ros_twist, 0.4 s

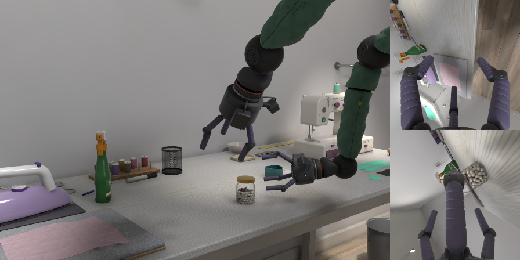R 473 -464 90, 99 6 -14, -14 -1 -99, 98. L 576 -107 253, 36 -39 -85, -83 29 -48, 91. Camera 496 867 455, 14 -98 -17, -99 -15 0

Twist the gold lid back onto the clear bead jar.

right_twist: {linear: {x: -0.121, y: -0.006, z: 0.100}, angular: {x: -0.07, y: 0.60, z: 0.11}}
right_gripper: {position: 0.098}
left_twist: {linear: {x: 0.000, y: 0.000, z: 0.000}, angular: {x: 0.00, y: 0.00, z: 0.00}}
left_gripper: {position: 0.091}
